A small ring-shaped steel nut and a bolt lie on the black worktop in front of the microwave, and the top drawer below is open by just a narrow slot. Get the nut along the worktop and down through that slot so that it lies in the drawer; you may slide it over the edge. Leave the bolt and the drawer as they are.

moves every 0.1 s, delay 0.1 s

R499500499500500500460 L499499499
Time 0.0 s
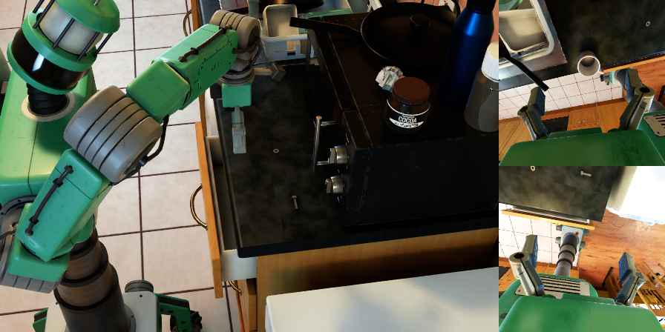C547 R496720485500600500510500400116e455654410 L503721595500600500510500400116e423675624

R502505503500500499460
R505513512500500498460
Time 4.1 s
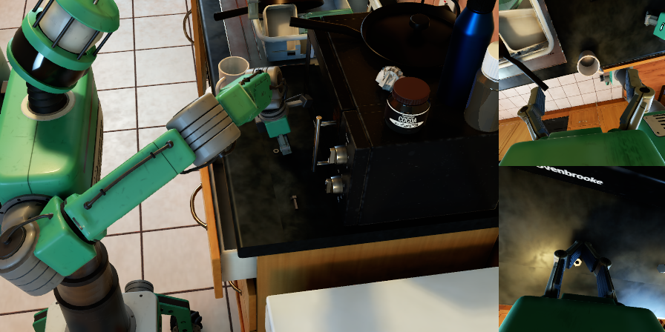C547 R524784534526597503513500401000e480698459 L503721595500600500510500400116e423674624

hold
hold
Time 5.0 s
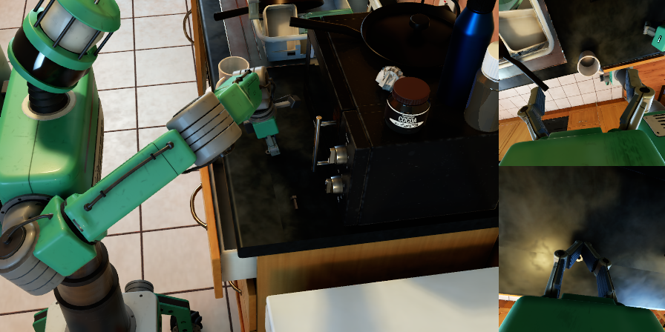C547 R513784532526597503513500401000e480693456 L503721595500600500510500400116e423674624

R458499493e490487503
R461499494e491489504
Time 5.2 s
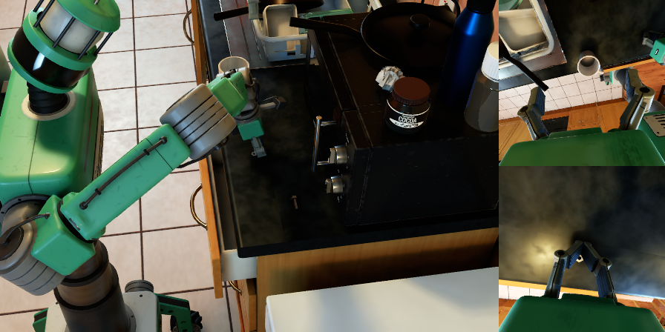C547 R504784531526596503513500401000e477689456 L503721595500600500510500400116e423675624

R466500494e497496502
R473500495e503503499
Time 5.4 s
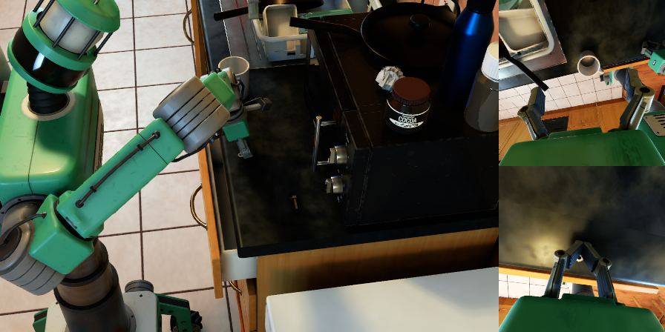C547 R497784531526596503513500401000e475686456 L503721595500600500510500400116e423674624

R480500495e503505500
R487499497e501504502
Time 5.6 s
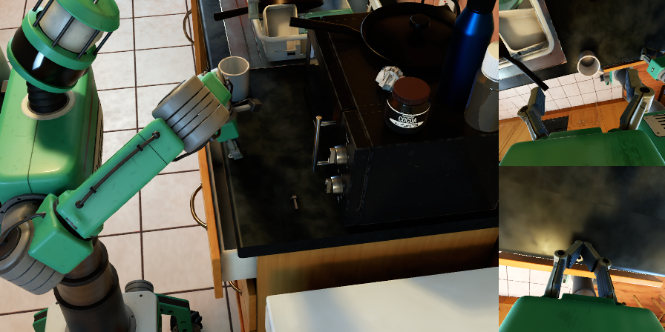C547 R493784530526597503513500401000e476686455 L503721595500600500510500400116e423674624

R491499498
R493499498
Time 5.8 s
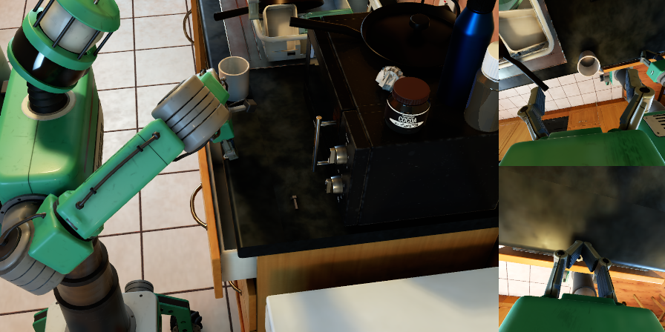C547 R491784530526597503513500401000e475685455 L503721595500600500510500400116e423674624

R494499498
R494499498
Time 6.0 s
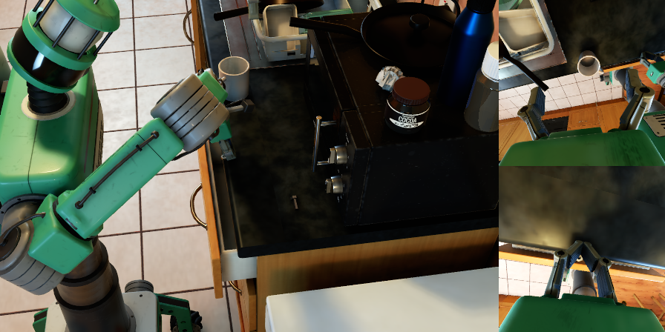C547 R490784530526597503513500401000e475685455 L503721595500600500510500400116e423674624

R493500498
R495500498
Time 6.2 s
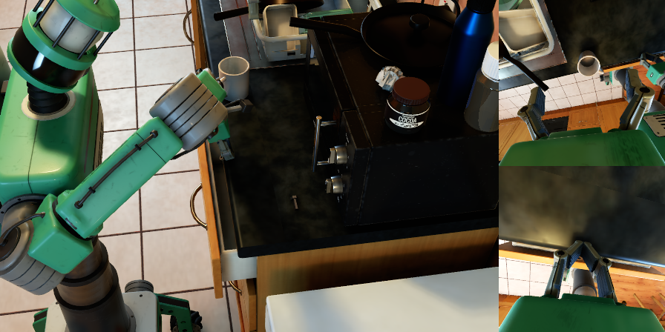C547 R489784529526597503513500401000e474684456 L503721595500600500510500400116e423674624

hold
hold
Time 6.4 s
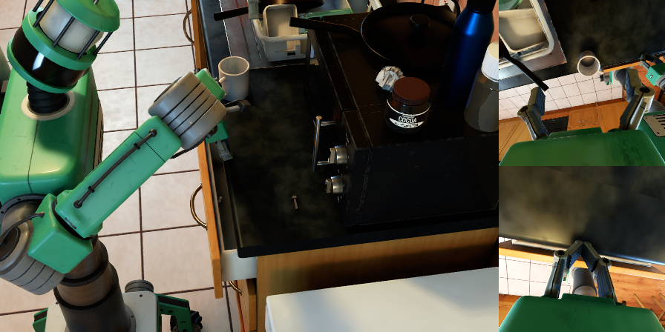C547 R488784529526597503513500401000e474684456 L503721595500600500510500400116e423674624

hold
R498489498500500502540
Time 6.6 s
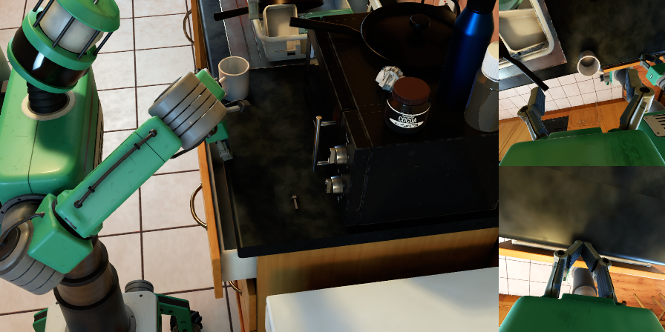C547 R488784529526597503513500401000e474684456 L503721595500600500510500400116e423674624

R497477498500500503540
R495466498500500505540e504497489
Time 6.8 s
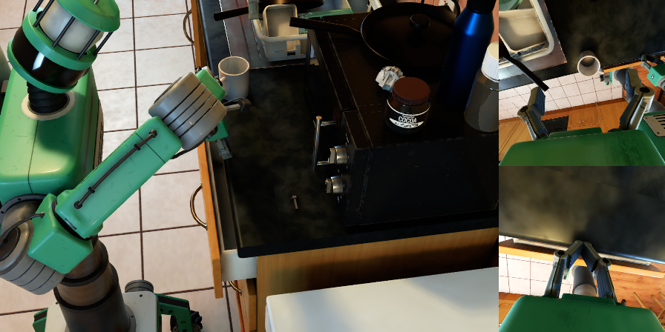C547 R488779529523597503513500401000e474683453 L503721595500600500510500400116e423674624

R491462498499500506540e504497488
R489462497499500506540e502496490
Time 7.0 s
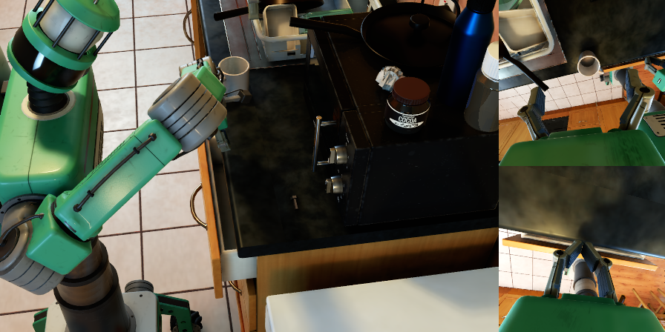C547 R486771529519598503513500401023e475681450 L503721595500600500510500400116e423675624

R488466497499500505540e500495493
R489473497499500504540
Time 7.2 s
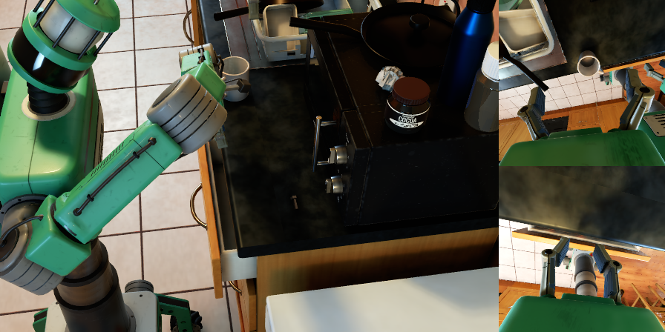C547 R484764529515599502513500401055e475679447 L503721595500600500510500400116e423675624

R491480498500500503540
R494489499500500502534
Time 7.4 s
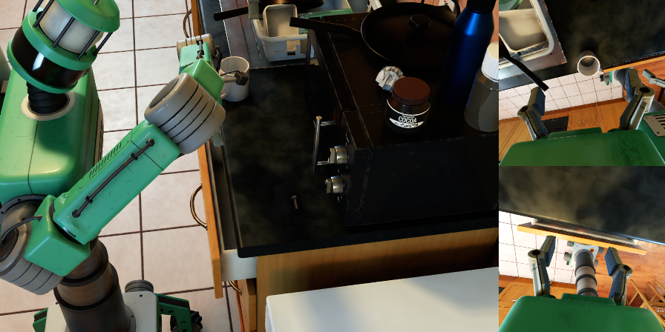C547 R482760529513599502513500401095e474677446 L503721595500600500510500400116e423674624

hold
hold
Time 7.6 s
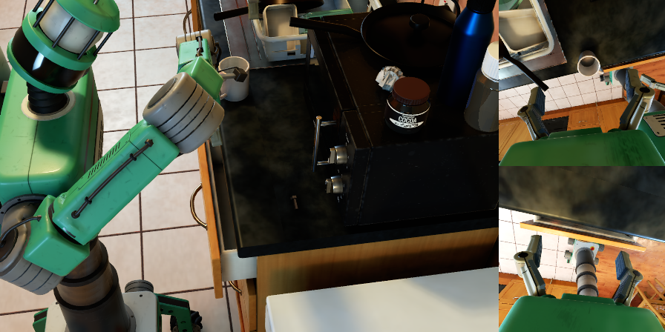C547 R482759529512599502513500401114e474677446 L503721595500600500510500400116e423674624

hold
R499500498
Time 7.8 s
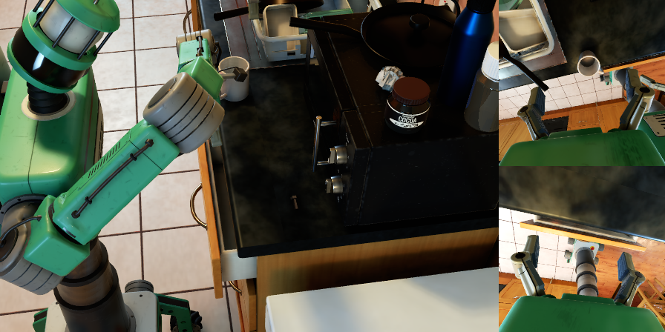C547 R482759529512599502513500401114e474677446 L503721595500600500510500400116e423675624

hold
hold
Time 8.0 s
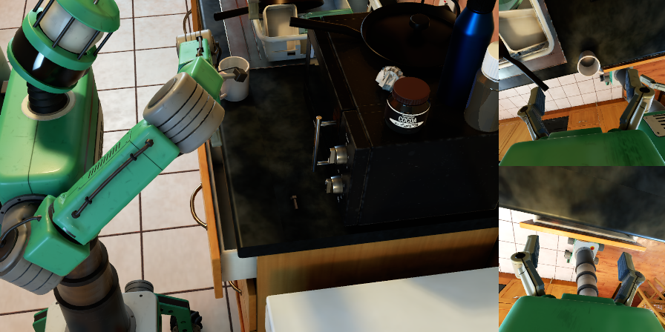C547 R482759528512599502513500401114e474677446 L503721595500600500510500400116e423675624

hold
hold
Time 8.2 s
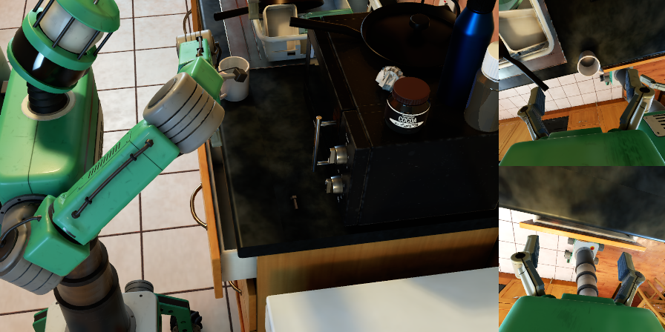C547 R482759528512599502513500401114e474677446 L503721595500600500510500400116e423675624

hold
hold
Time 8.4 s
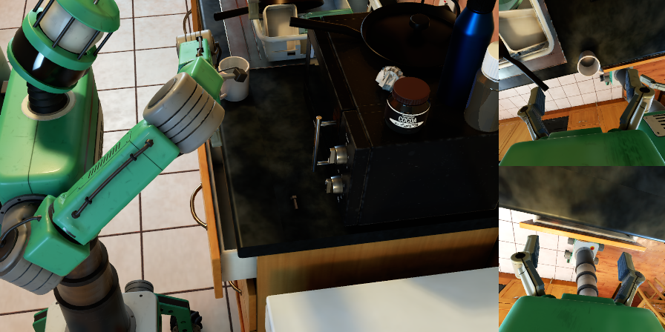C547 R482759528512599502513500401114e474677446 L503721595500600500510500400116e423675624

done
